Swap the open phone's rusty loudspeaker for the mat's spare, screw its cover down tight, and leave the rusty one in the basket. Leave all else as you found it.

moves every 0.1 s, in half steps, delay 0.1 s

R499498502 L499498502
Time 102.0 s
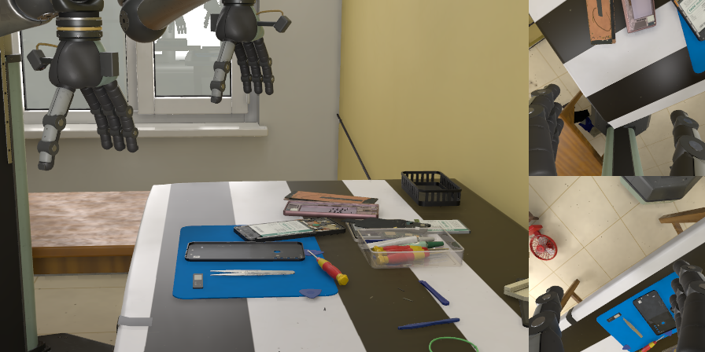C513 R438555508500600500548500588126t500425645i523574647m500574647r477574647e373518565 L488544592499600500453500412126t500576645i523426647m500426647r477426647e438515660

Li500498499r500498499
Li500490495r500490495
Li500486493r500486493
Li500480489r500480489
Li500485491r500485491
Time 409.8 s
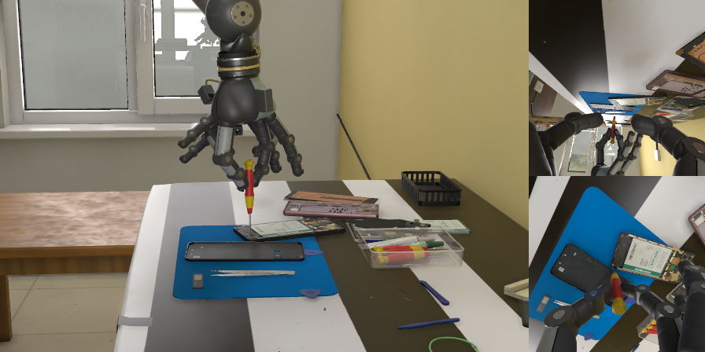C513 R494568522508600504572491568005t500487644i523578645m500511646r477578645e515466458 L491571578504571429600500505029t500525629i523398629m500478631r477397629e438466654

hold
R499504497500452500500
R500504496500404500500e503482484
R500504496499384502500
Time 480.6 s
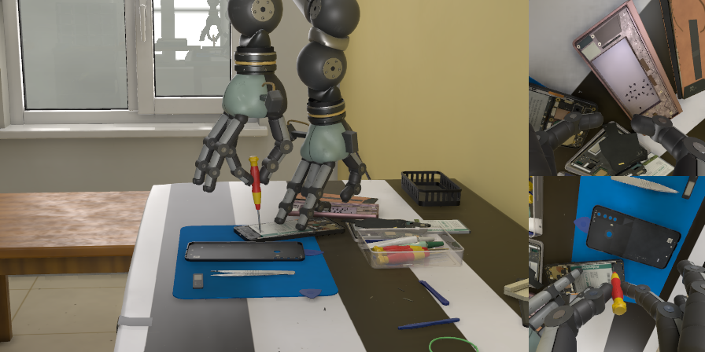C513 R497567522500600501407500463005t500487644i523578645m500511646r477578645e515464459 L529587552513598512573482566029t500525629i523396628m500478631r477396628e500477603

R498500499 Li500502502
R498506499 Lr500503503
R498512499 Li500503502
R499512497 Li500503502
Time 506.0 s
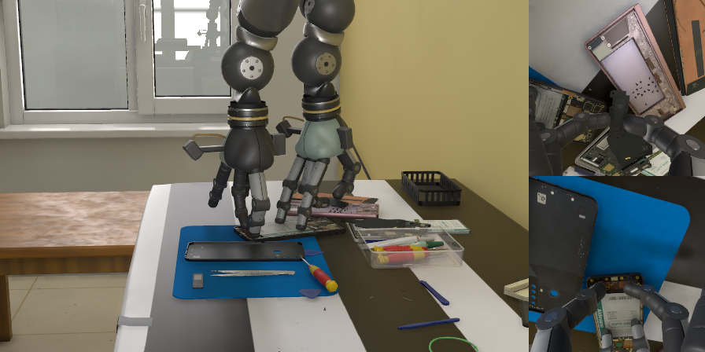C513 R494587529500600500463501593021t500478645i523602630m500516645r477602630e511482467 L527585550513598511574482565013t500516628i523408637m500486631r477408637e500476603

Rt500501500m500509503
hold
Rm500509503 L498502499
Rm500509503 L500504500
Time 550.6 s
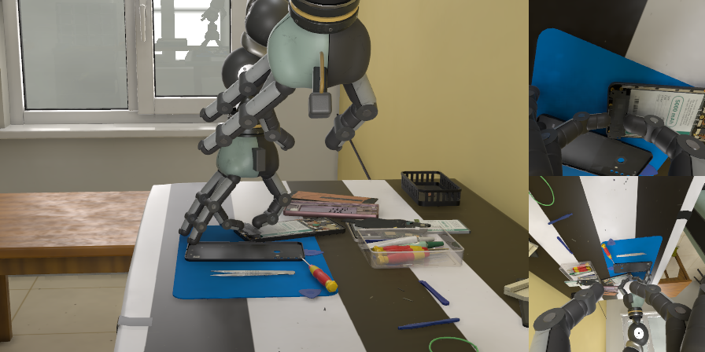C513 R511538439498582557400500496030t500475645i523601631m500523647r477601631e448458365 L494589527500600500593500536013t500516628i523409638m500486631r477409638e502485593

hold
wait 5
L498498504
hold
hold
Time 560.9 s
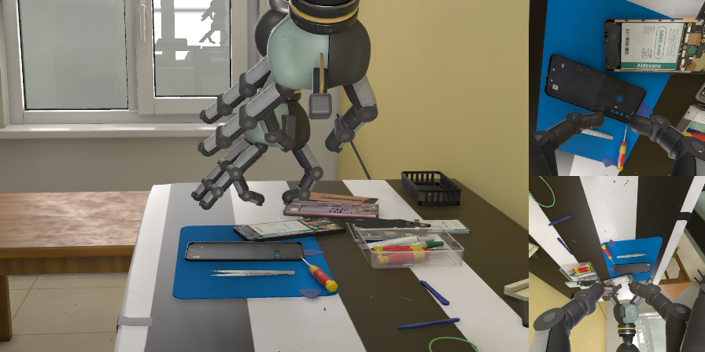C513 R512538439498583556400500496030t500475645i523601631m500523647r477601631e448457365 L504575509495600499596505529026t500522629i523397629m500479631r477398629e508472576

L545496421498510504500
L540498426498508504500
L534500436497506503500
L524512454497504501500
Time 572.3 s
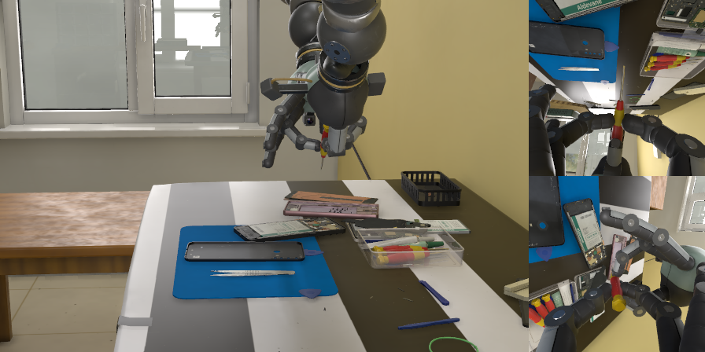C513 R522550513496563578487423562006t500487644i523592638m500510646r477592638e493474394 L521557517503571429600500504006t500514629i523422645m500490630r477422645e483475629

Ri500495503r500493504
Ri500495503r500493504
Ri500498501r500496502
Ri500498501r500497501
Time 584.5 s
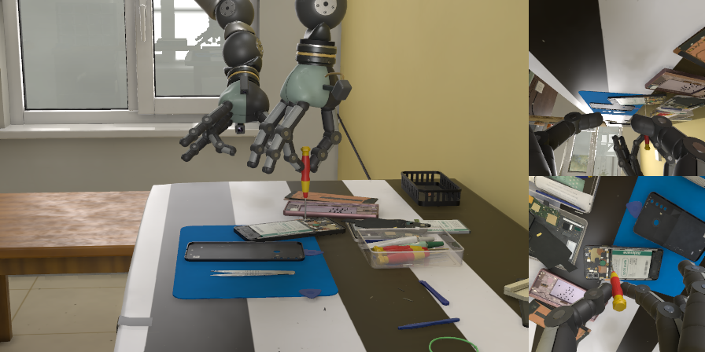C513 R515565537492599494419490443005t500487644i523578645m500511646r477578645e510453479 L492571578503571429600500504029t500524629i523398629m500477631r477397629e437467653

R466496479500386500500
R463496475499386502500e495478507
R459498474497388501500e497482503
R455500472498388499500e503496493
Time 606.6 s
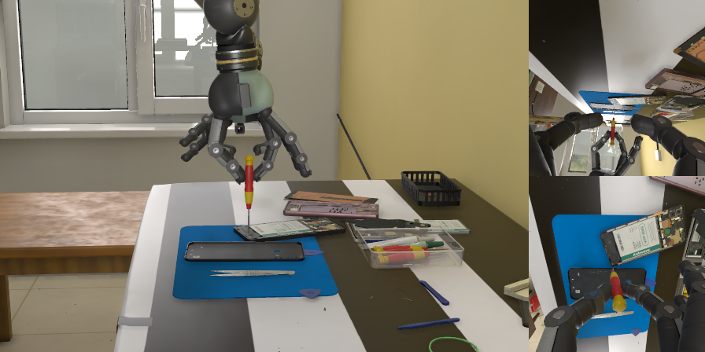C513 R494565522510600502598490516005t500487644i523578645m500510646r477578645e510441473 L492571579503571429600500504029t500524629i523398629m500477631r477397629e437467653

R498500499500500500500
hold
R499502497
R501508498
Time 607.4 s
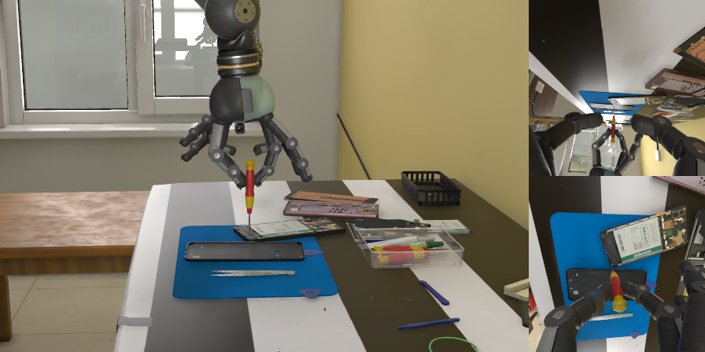C513 R494567522509600502598491516005t500487644i523578645m500510646r477578645e510442473 L492571579503571429600500504029t500524629i523398629m500477631r477397629e437467653

hold
R499496497
R499492497
R498492499
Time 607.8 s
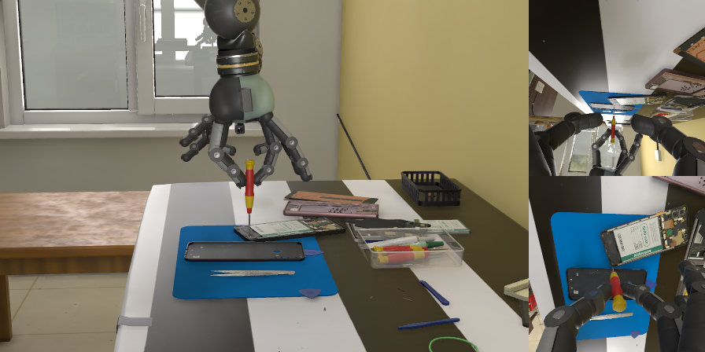C513 R494567521509600502598491516005t500487644i523578645m500510646r477578645e510442473 L492571579503571429600500504029t500524629i523398629m500477631r477397629e437467653

hold
hold
hold
R499502497
R501504498
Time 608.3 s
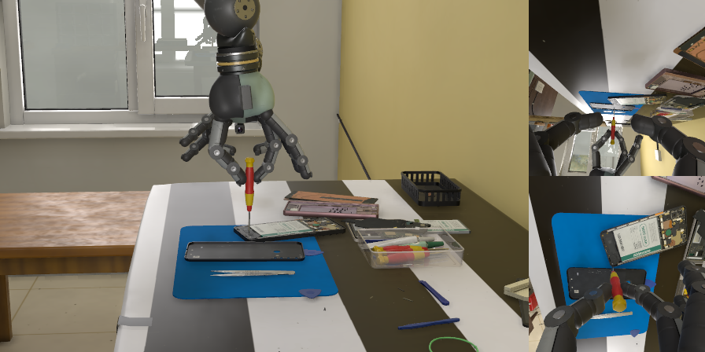C513 R494566522509600502598491516005t500487644i523578645m500510646r477578645e510441473 L492571579503571429600500504029t500524629i523398629m500477631r477397629e437467653

R499506497
R499506497
R499504497
hold
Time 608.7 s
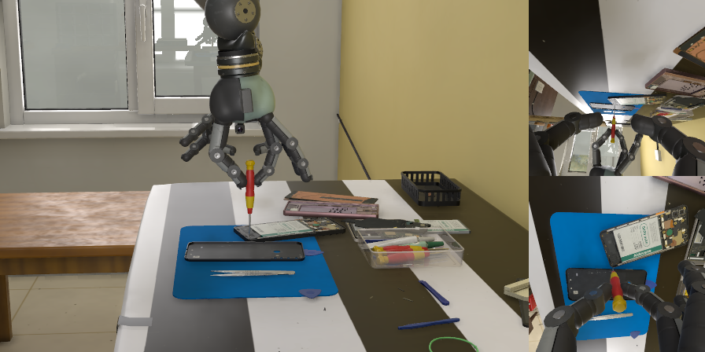C513 R494567522509600502598491516005t500487644i523578645m500510646r477578645e510442473 L492571579503571429600500504029t500524629i523398629m500477631r477397629e437467653

hold
R496504498500548500500
R496504498500596500500
R494502499501614498500
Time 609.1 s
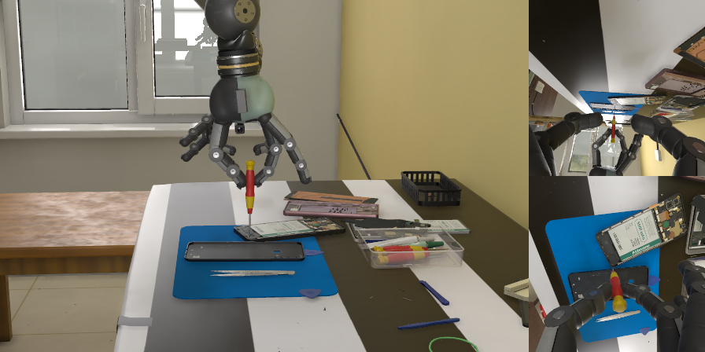C513 R494567522509600499599491492005t500487644i523578645m500510646r477578645e511444473 L492571578503571429600500504029t500524629i523398629m500477631r477397629e437467653

R494502499501616498500
R494504499501616498500
R496504500501616498500
R496504500502616501500
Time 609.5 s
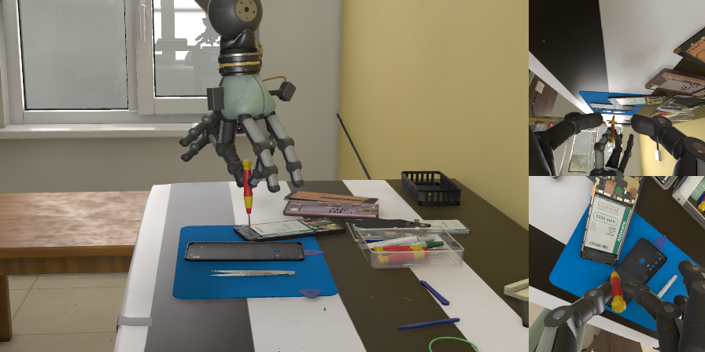C513 R493567522505600492550490414005t500487644i523578645m500510646r477578645e512453472 L492571579503571429600500504029t500524629i523398629m500477631r477397629e437467653

R497504501502616501500
R497502501501616498500
R497502501501616498500
R499504502500616500500e503514484
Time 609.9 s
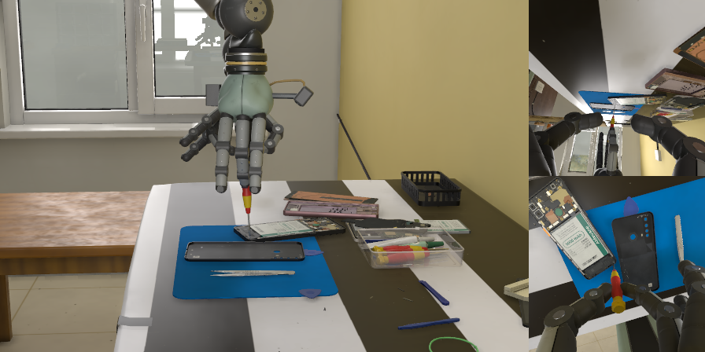C513 R493567523498600491478491403005t500487644i523578645m500510646r477578645e513459469 L492571578503571429600500504029t500524629i523398629m500477631r477397629e437467653

R500504500500616500500
R503502499501616498500e504524471
R501502498503618499500
R502502496502616501500e502528464
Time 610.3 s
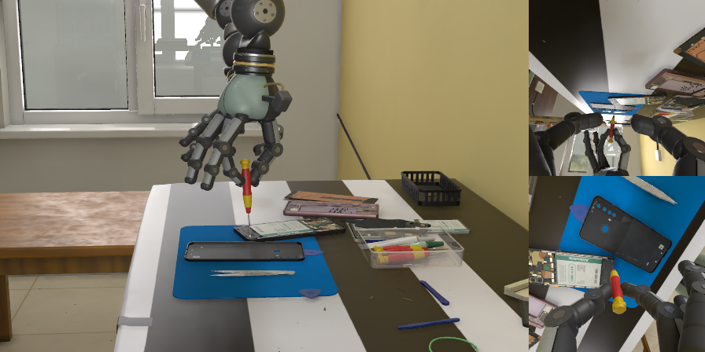C513 R493567524492600496412491454005t500487644i523578645m500510646r477578645e514463463 L492571579503571429600500504029t500524629i523398629m500477631r477397629e438466653

R503502497500616500500e502508475
R502504496500616500500
R499504497501616498500e500526465
R500502496501616498500
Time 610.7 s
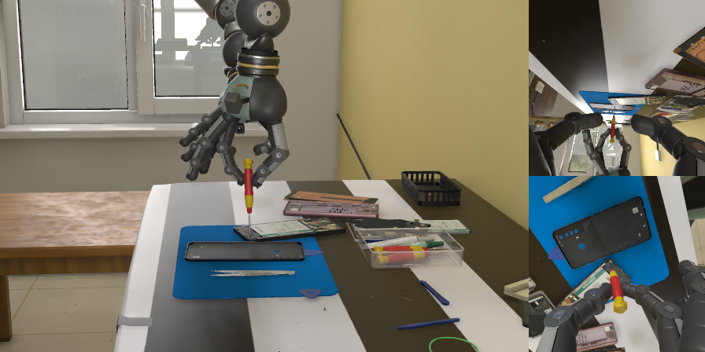C513 R494567524492600503408491537005t500487644i523578645m500510646r477578645e514467456 L492571579503571429600500504029t500524629i523398629m500477631r477397629e437466653

R501504494502616501500e499514478
R501504494502616501500e500506480
R501502494501618498500
R498504495501618498500e496528490
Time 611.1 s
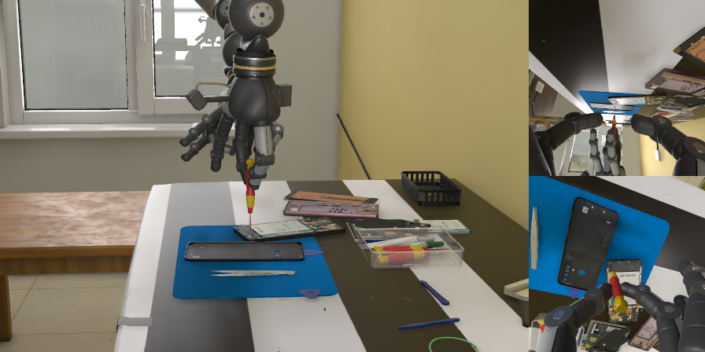C513 R495567523497600509467491594005t500487644i523578645m500511646r477578645e514470451 L492571578503571429600500504029t500524629i523398629m500477631r477397629e437467653

R496502494502608501500
R498498495502566501500e498504504
R499492497500518500500e505474509
R498490499500458500500e506458511
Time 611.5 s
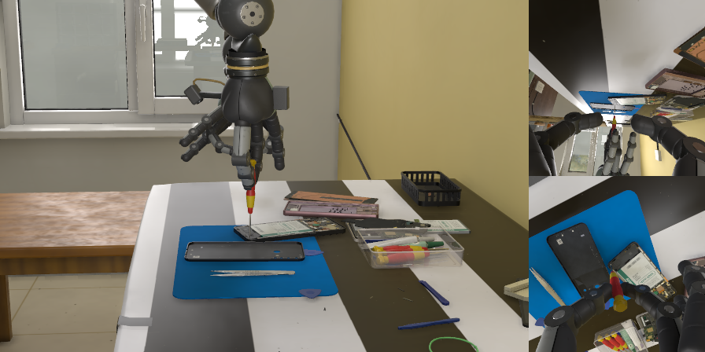C513 R495567522502600509528491596005t500487644i523578645m500511646r477578645e513474450 L492571578503571429600500504029t500524629i523398629m500477631r477397629e438467653

R497492501500410500500e506464502
R497494501500390500500e503470508
R498496499500386500500
R499498502499386502500
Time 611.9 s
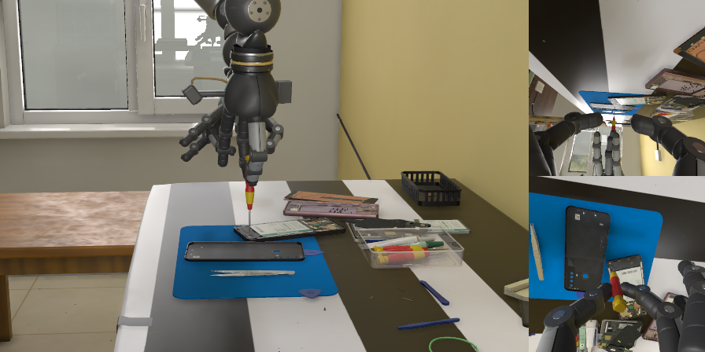C513 R495566523497600509464491593005t500487644i523578645m500510646r477578645e515466451 L492571578503571429600500504029t500524629i523398629m500477631r477397629e437467653

R497500501499386502500
R496498500500386500500
R496498500500386500500
R494498499499386502500
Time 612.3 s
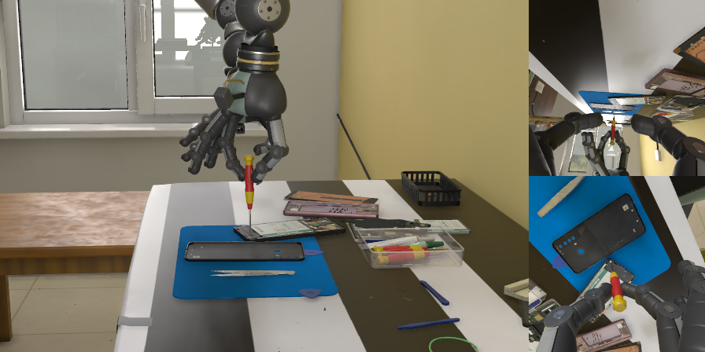C513 R494566523491600503406491534005t500487644i523578645m500510646r477578645e515460456 L492571579503571429600500504029t500524629i523398629m500477631r477397629e437467653

R494498498499384502500
R494498498499384502500
R496498498500386500500e488462549
R497498497500388500500
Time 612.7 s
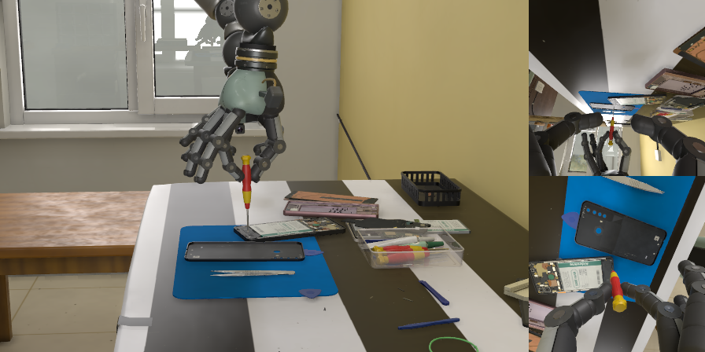C513 R493566523491600495414490451005t500487644i523578645m500510646r477578645e513454465 L492571579503571429600500504029t500524629i523398629m500477631r477397629e437467653

R496498494499386502500
R498498495499386502500
R498498495500384500500e491482527
R498498495500384500500e498500510
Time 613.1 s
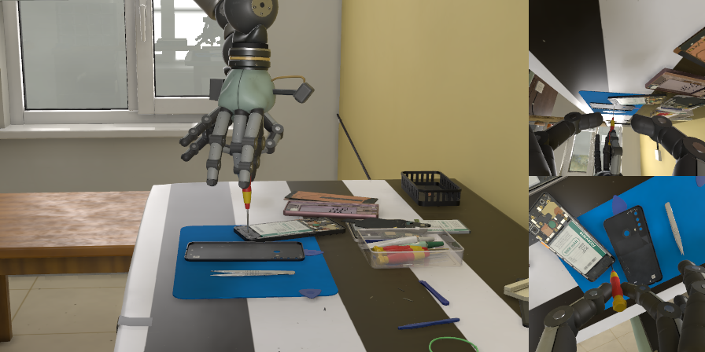C513 R493566523498599490481490402005t500487644i523578645m500510646r477578645e510446474 L492571579503571429600500504029t500524629i523398629m500477631r477397629e437467653

R498498495499386502500e503516497
R498500495499386502500e506516492
R500500496500386500500e503502493
R500500496500386500500e503506488
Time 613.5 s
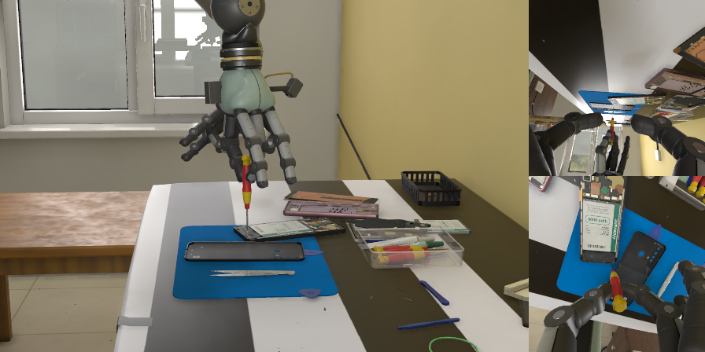C513 R493565522506600492562490422005t500487644i523578645m500510646r477578645e511447475 L492571578503571429600500504029t500524629i523398629m500477631r477397629e438466653

R500498496498386499500
R502496496500386500500
R503498497499394502500
R502498496499434502500
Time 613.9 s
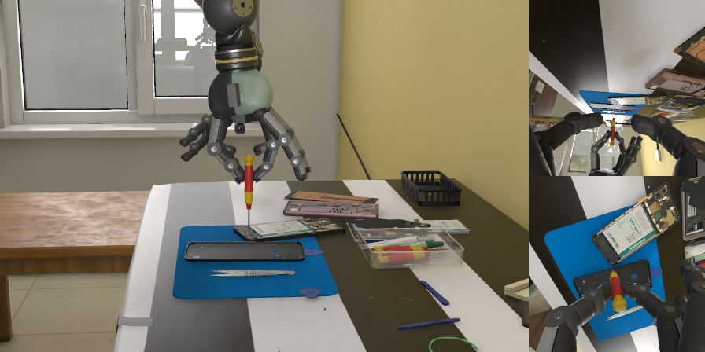C513 R494566522510600500599490505005t500487644i523578645m500510646r477578645e511443472 L492571579503571429600500504029t500524629i523398629m500477631r477397629e437467653

R499498497500478500500
hold
hold
R499504497
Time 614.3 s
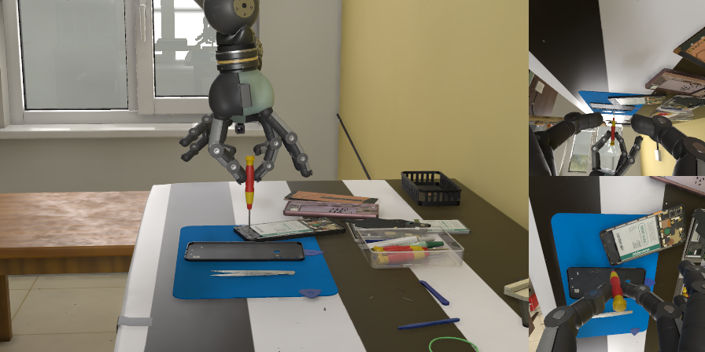C513 R494565522510600501598490515005t500487644i523578645m500510646r477578645e511442472 L492571579503571429600500504029t500524629i523398629m500477631r477397629e437467653

R501510498500500500500
R501510498
R499508497
hold
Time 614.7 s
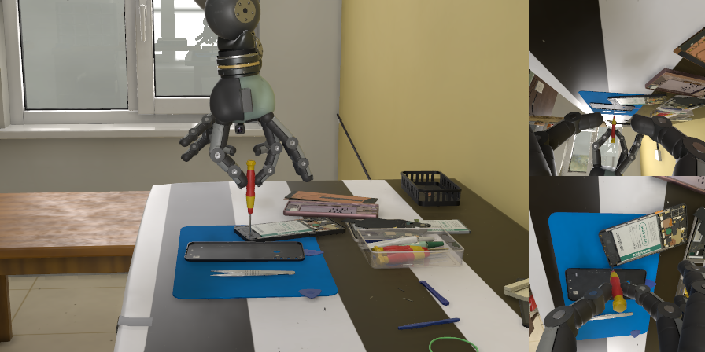C513 R494567522510600501598490515005t500487644i523578645m500511646r477578645e511444472 L492571579503571429600500504029t500524629i523398629m500477631r477397629e437467653

hold
R498504499
hold
R498504499500508500500
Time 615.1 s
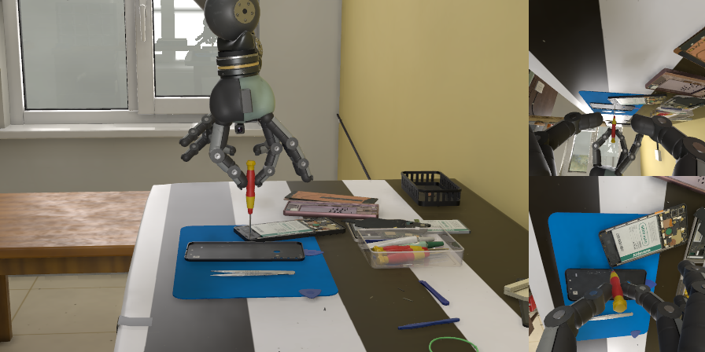C513 R494567522510600501598490515005t500487644i523578645m500511646r477578645e511444473 L492571579503571429600500504029t500524629i523398629m500477631r477397629e437467653

R496504498500548500500
R494504498501590498500
R494504499501612498500
R494504499503618499500
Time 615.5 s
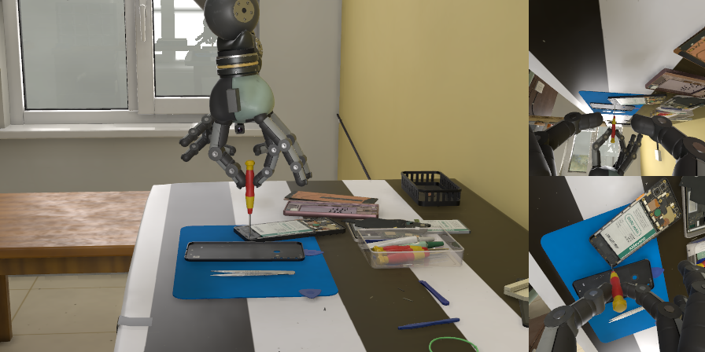C513 R494567522510599497595490471005t500487644i523578645m500511646r477578645e511447473 L492571579503571429600500504029t500524629i523398629m500477631r477397629e437467653

R494504499502616501500
R496504500500616500500
R496504500500616500500
R497504503501616498500
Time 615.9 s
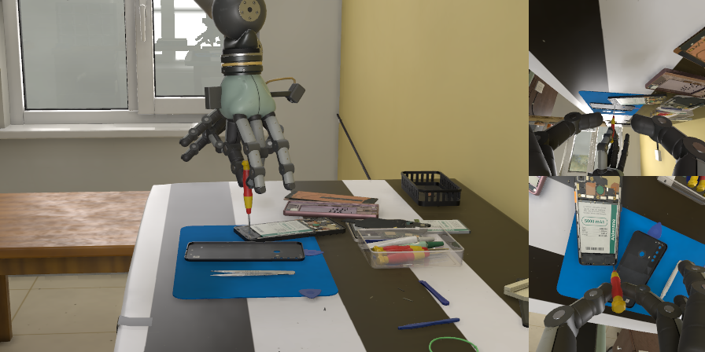C513 R493567522503600491539490409005t500487644i523578645m500510645r477578645e512455471 L492571578503571429600500504029t500524629i523398629m500477631r477397629e437467653

R497504503501616498500
R497504501500616500500e503516488
R500502500500616500500
R502502501501618498500
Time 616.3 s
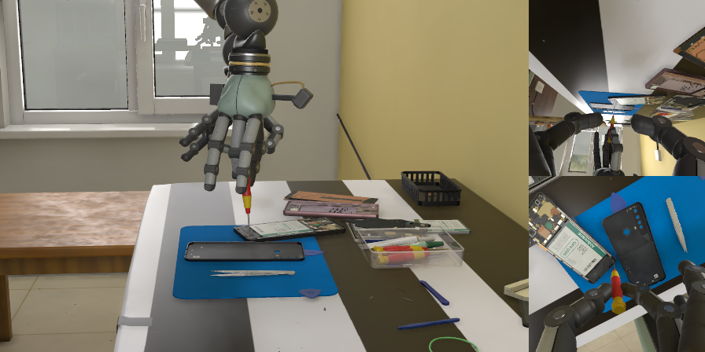C513 R493567523495599491456490411005t500487644i523578645m500510645r477578645e513461468 L492571578503571429600500504029t500524629i523398629m500477631r477397629e437467653

R500504500501616498500e504522471
R501504498503614499500e504506471
R501504498502616501500
R502504496502618501500
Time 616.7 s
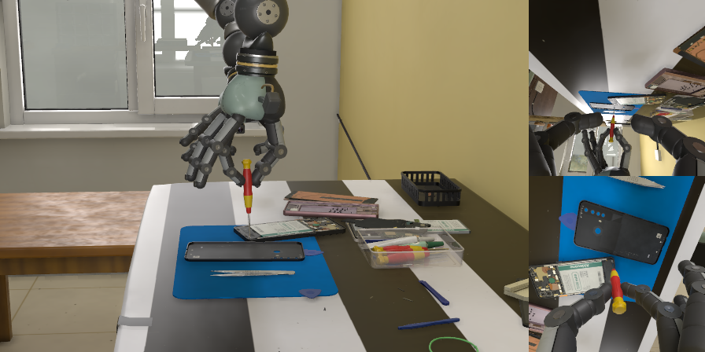C513 R494567524491600498404491475005t500487644i523578645m500510645r477578645e514464461 L492571579503571429600500504029t500524629i523398629m500477631r477397629e437466653

R502504496500618500500
R502502496500616500500e497532466
R501504494500616500500e498516473
R500504496501618498500e501504478
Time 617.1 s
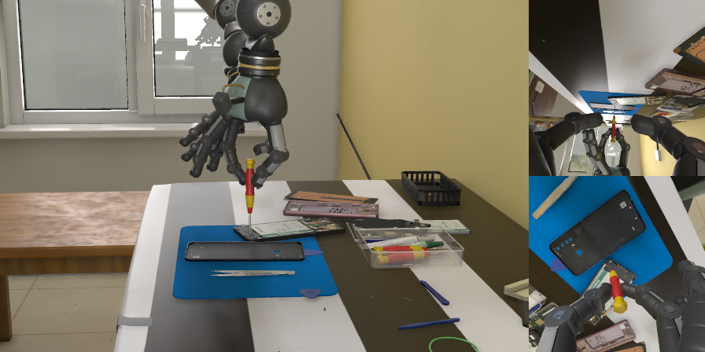C513 R495567524492600506418490557005t500487644i523578645m500510646r477578645e514471453 L492571578503571429600500504029t500524629i523398629m500477631r477397629e437466653

R499502493501618498500
R499504493503616499500e496524485
R496504494502612501500
R496502494502608501500e497516503
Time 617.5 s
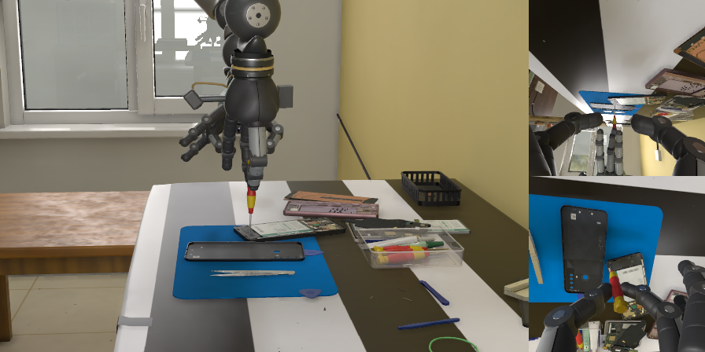C513 R495567523500600510490490599005t500487644i523578645m500511646r477578645e514473449 L492571579503571429600500504029t500524629i523398629m500477631r477397629e437467653

R498498495500572500500
R499494497501524498500
R497492501500462500500e504480502
R497490501500412500500
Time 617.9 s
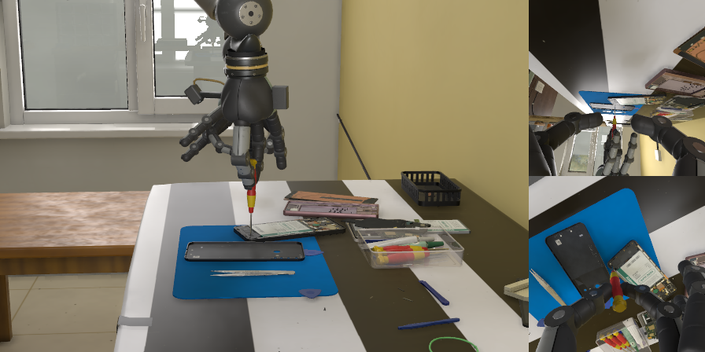C513 R495567522503600509526490596005t500487644i523578645m500510646r477578645e513475449 L492571579503571429600500504029t500524629i523398629m500477631r477397629e437467653

R499494502500390500500
R499496502499386502500
R497498501499386502500e504470517
R497498503502386501500
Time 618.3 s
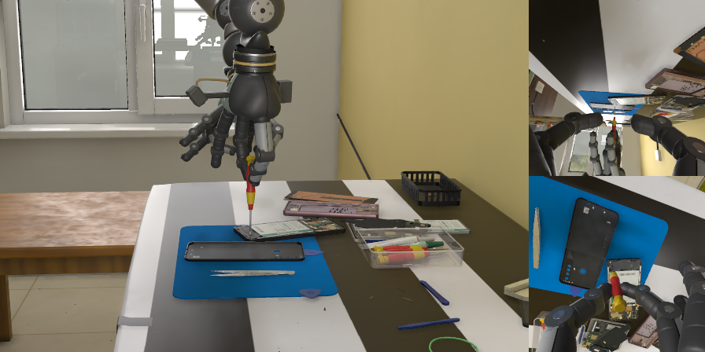C513 R495566523495600508449490585005t500487644i523578645m500510646r477578645e514469450 L492571578503571429600500504029t500524629i523398629m500477631r477397629e437467653

R495498502500384500500
R496498500500384500500e501466544
R496498498499386502500
R496498498499386502500
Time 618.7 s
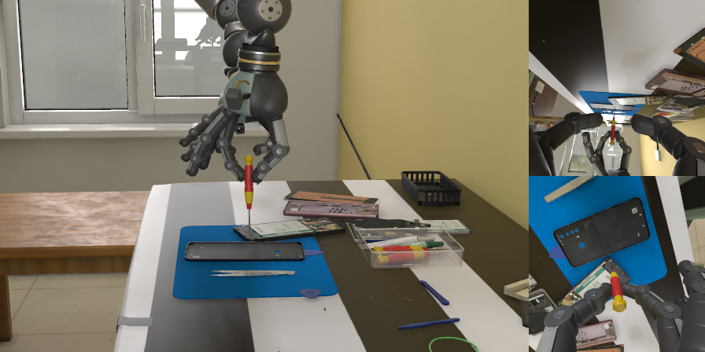C513 R494566524490600502402490516005t500487644i523578645m500510646r477578645e515462457 L492571579503571429600500504029t500524629i523398629m500477631r477397629e437467653

R494498498500384500500
R494498498500384500500e492460549
R495498496500384500500
R497498497500386500500
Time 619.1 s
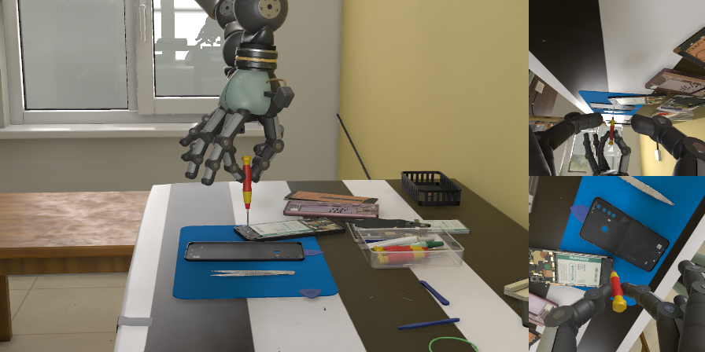C513 R493566523492599494424490436005t500487644i523578645m500510646r477578645e513454466 L492571578503571429600500504029t500524629i523398629m500477631r477397629e437466653

R496500494499386502500
R498498495499384502500
R498498495500384500500e489482526
R496498494500384500500e498508506
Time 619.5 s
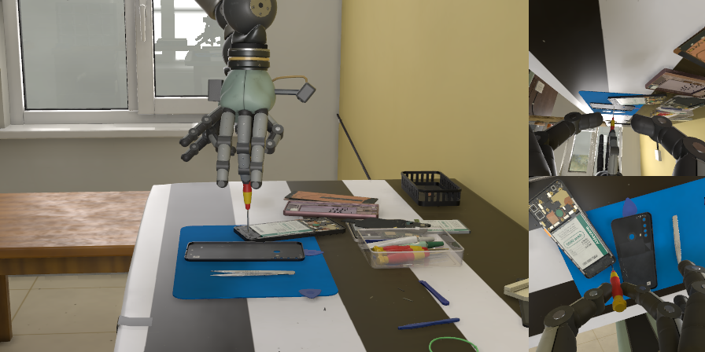C513 R493566522500599490511490401005t500487644i523578645m500510646r477578645e510446476 L492571579503571429600500504029t500524629i523398629m500477631r477397629e438466653

R498498495500386500500e505526489
R500498496499386502500
R502498494498386499500e502496496
R502498496498384499500
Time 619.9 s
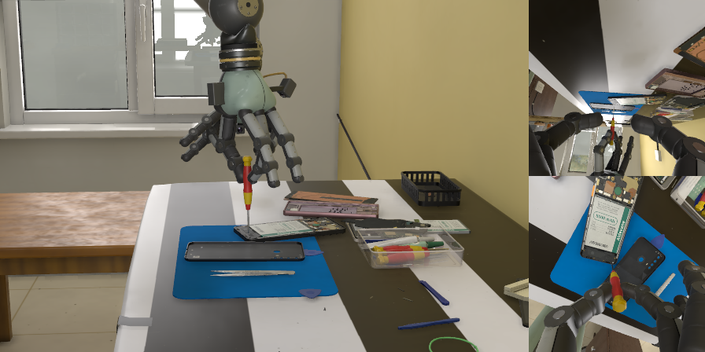C513 R494566522507599493575490435005t500487644i523578645m500510646r477578645e511447474 L492571578503571429600500504029t500524629i523398629m500477631r477397629e437467653

R500500496499384502500
R502500496499390502500
R501498498500430500500
hold
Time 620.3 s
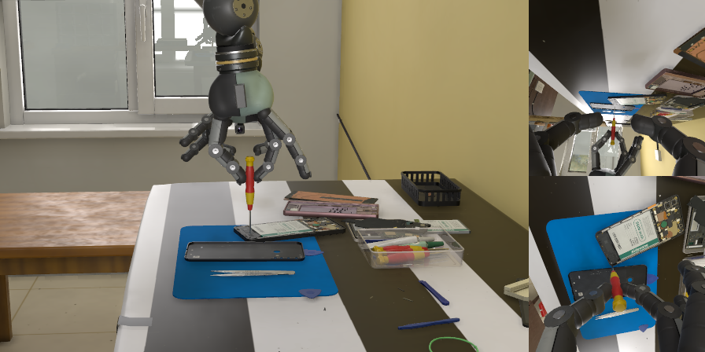C513 R494566522511599500599490510005t500487644i523578645m500510646r477578645e510443474 L492571579503571429600500504029t500524629i523398629m500477631r477397629e438466653

R499498497500496500500
hold
hold
R499504497
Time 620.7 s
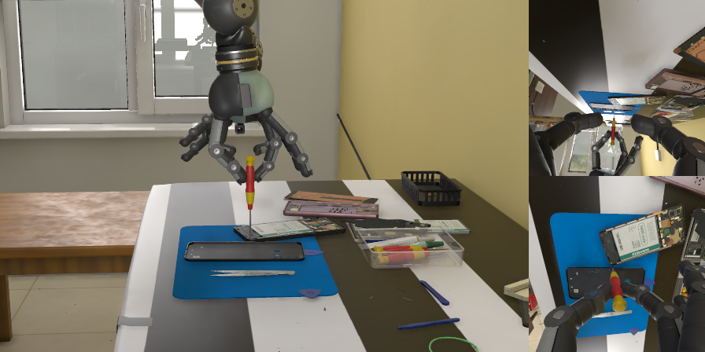C513 R494566522510599501598490515005t500487644i523578645m500510646r477578645e510442473 L492571579503571429600500504029t500524629i523398629m500477631r477397629e438466653

R497510497
R497510497
R498508499
R498504499
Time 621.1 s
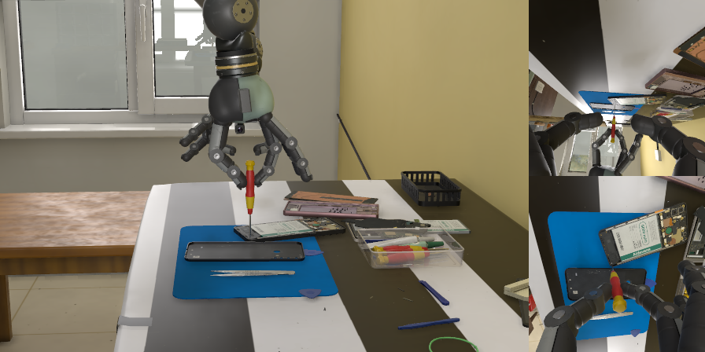C513 R494567521511599500598489515005t500487644i523578645m500510646r477578645e510443474 L492571579503571429600500504029t500524629i523398629m500477631r477397629e438466653

hold
hold
R496504498500548500500
R494504499500596500500e509550495
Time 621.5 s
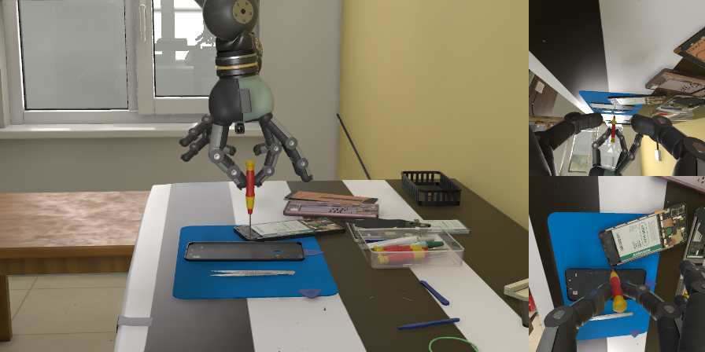C513 R494567521511599500599489511005t500487644i523578645m500510646r477578645e511443474 L492571579503571429600500504029t500524629i523398629m500477631r477397629e438466653

R494504499501614498500 Le500502500
R496504500501614498500
R496502500501616498500
R496504500501618498500e504534495
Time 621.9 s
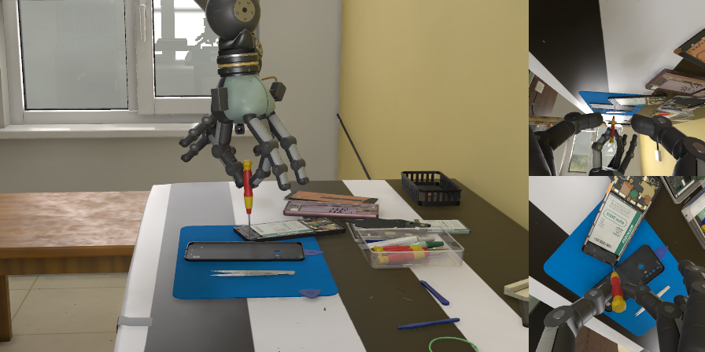C513 R493567522507599492575489434005t500487644i523578645m500510646r477578645e512453472 L492571579503571429600500504029t500524629i523398629m500477631r477397629e437467653

R497504501503618499500
R497502501502616501500
R497504501500618500500e503524484
R500504500500616500500
